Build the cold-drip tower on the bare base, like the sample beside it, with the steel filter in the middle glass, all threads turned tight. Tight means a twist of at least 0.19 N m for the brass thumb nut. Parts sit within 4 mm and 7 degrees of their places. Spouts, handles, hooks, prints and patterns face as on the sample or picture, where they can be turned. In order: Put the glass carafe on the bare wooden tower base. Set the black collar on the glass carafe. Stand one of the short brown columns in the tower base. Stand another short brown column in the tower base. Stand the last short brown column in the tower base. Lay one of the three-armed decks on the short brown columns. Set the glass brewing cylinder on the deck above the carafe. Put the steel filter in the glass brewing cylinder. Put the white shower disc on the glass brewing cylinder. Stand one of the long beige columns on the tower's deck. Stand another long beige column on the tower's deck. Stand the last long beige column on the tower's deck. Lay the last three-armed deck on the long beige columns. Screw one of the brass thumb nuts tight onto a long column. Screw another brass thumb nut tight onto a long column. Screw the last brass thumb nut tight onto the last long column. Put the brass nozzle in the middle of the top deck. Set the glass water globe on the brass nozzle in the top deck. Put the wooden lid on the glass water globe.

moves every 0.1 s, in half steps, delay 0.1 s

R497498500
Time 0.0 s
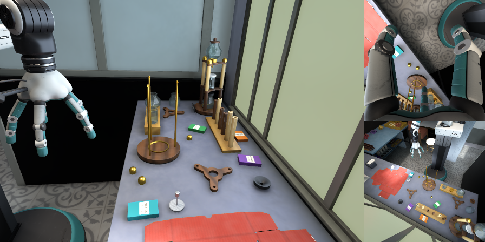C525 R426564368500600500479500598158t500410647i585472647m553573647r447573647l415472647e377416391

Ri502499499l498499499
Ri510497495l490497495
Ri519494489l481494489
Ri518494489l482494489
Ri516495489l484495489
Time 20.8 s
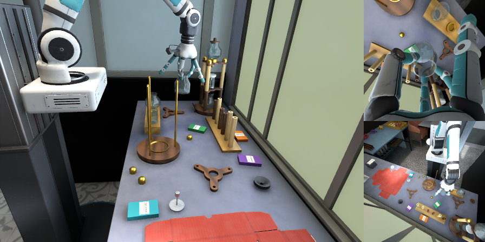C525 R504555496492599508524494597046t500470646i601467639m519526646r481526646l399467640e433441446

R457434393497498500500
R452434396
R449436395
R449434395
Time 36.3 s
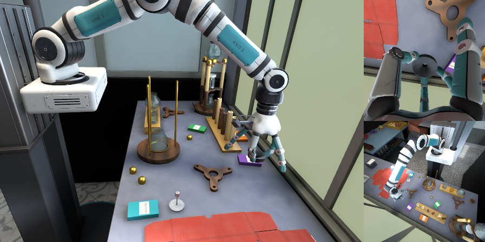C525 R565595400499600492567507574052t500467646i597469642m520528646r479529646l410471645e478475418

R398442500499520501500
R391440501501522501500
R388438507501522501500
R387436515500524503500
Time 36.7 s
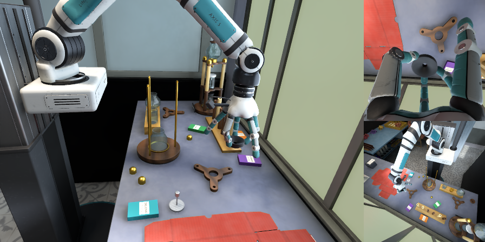C525 R543582400498600492577507564052t500467646i597469642m520528646r479529646l411471645e462456419

R390436527500524503500
R393434537501526501500
R398434549501526501500
R405434559500524503500
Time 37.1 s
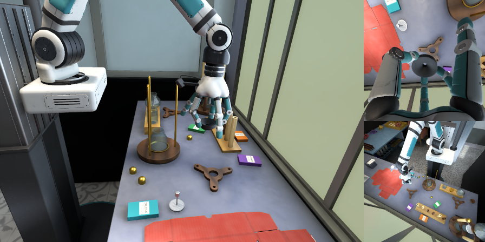C525 R520569407496600493587507549052t500467646i597469642m520528646r479529646l411471645e440442424

R413434571500524503500
R420434578501524501500
R423436585501524501500
R426438588501522501500
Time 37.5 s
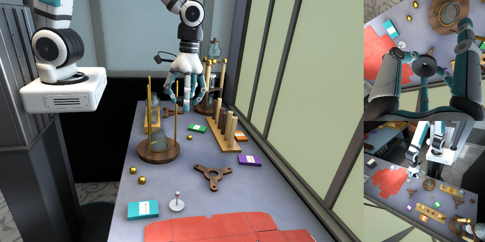C525 R501555422495600493594507532052t500467646i597469642m520528646r479529646l411471645e418435429

R432446589501518501500
R436458585501516501500
R447486572501514501500
R456514559501512501500
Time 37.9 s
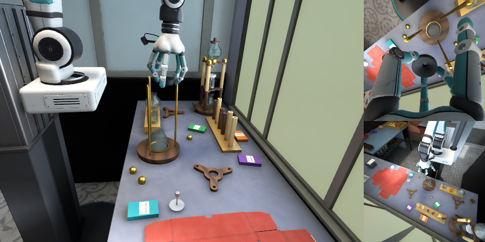C525 R487546441494600494598507520052t500467646i597469642m520528646r479529646l411471645e402434429

R471550542503510503500
R482580527503508503500
R492606512501506501500
R497620503
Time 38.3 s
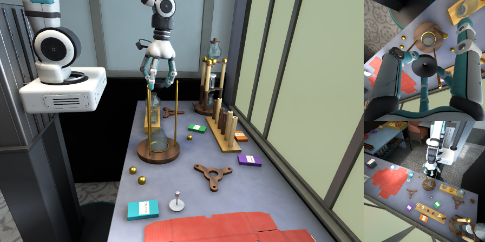C525 R481559449493600495599508513052t500467646i597469642m520528646r479529646l411471645e410434431

R499626499501502499500
R499622499
R499608499
R501588499
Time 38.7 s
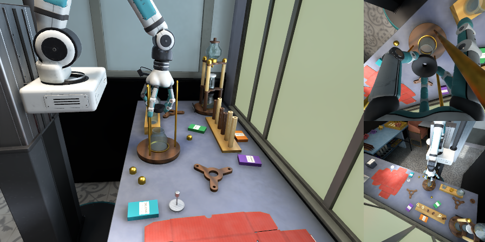C525 R481585449492600495599508511052t500467646i597469642m520528646r479529646l411471645e433439437

R500562497
R499540499
R499518499
hold
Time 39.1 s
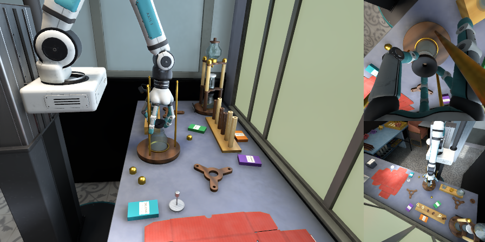C525 R481598449493600495599508511052t500467646i597469642m520528646r479529646l411471645e443444440

hold
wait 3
R499498496
hold
hold
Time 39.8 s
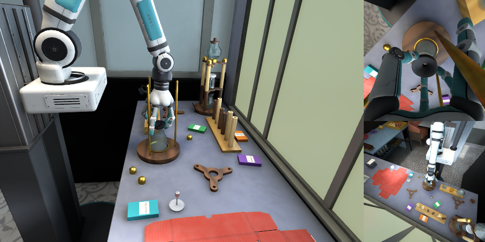C525 R481598449493600495599507511052t500467646i597469642m520528646r479529646l411471645e443444440

hold
R499500499
R497504497
R497506497
R496506496
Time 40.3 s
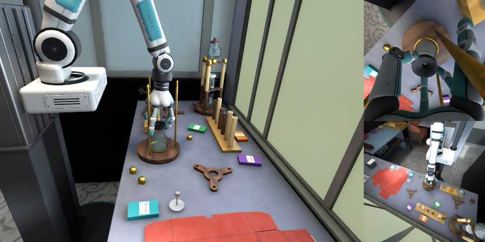C525 R481599449493600495599508511052t500467646i597469642m520528646r479529646l411471645e443444440

R497506497
R497506497
R499506499
R499508499
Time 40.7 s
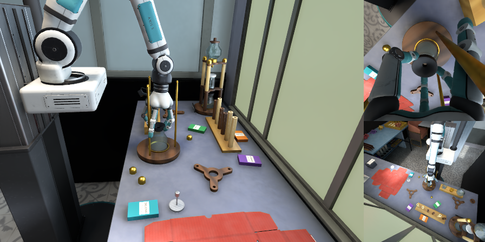C525 R481600449493600495599507511052t500467646i597469642m520528646r479529646l411471645e445445440

R499508499
R499508499
R500506497
R500506497
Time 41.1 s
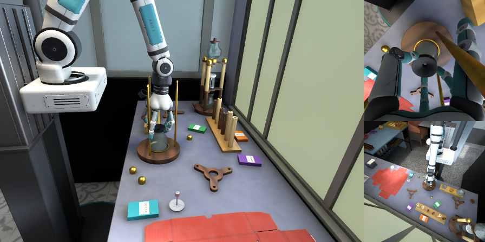C525 R481602449493600495599508511052t500467646i597469642m520528646r479529646l411471645e447446441

R497506497
hold
hold
R499500499t500505499m498496499r503496499
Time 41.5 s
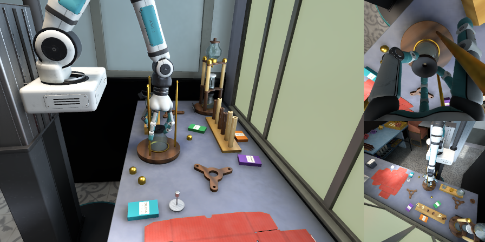C525 R481603449493600495599507511052t500467647i597469642m520528646r479529646l411471645e448446441

Rt500500501m500499500r500499500
R499498499t500499500m500501500r500501500
R497498497m500501500r499501500
R497498497t500500499m500501500
R497496497t500499500m501501500r499501500
R499488499t500495500i501500499m503504500r497504500l498500499
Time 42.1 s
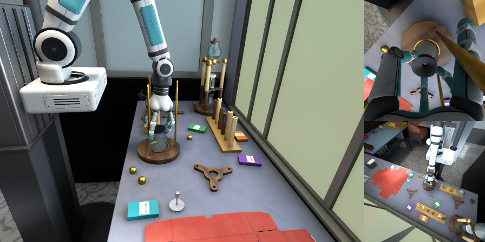C525 R481602449493600495599507511056t500465647i597469642m521530646r478530647l411471645e447446441

R499478499t500493500i508497494m504505500r497504500l488496493
R499474499i510497493m503504500r498503500l487496492
R497476497i511496492m501501500l487496492
R499484499i510497492l488496492
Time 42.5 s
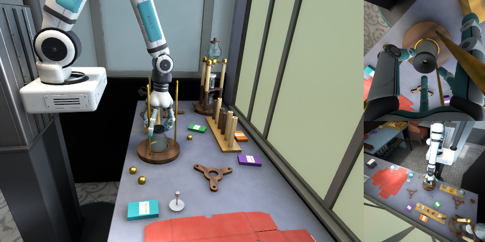C525 R481598449493600495599507512067t500459647i604466637m524534646r475534647l401468639e444444440

Rl491497493
Ri505499496l492497493
hold
R500496497t500502500i502499498m499499500r501499500
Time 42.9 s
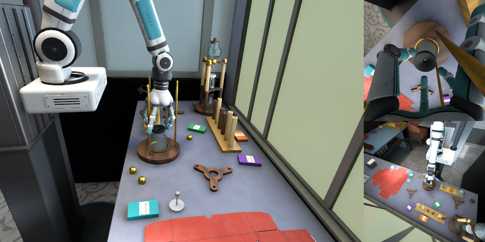C525 R481597449493600495599507511067t500458647i611464631m524534646r475534647l390464631e442443440

R500482497t500506500m497496500r503496500
R499464499t500509500m495493500r505493500
R499442499t500511500m494491500r507491500
R497420497t500511500m493491500r507490500
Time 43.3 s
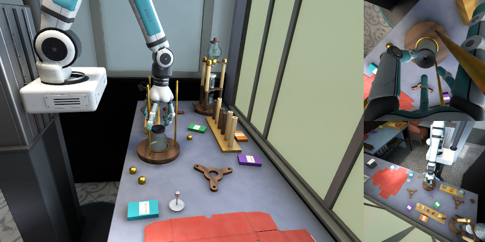C525 R481590449493600495599507511052t500467647i613463629m520528647r479528647l388463629e435440438

R497398497t500503499i499500500m499498499r502498499
R499382499t500507497i497501502m497495498r504495498l503501503
R500376500t500502500i500500499m499499500r501498500l499500500
R503376500t500500501i501500499m500500501r500500501
